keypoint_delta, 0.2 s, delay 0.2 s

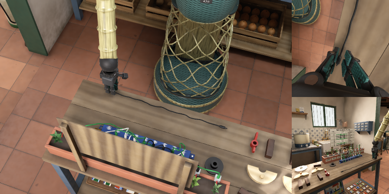R -178 1477 951, -3 100 1, -35 0 -94, 20. Base. Camera 2308, 0 85 52, 100 0 0

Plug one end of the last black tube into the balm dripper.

R501514500501500500500500500 B500500500
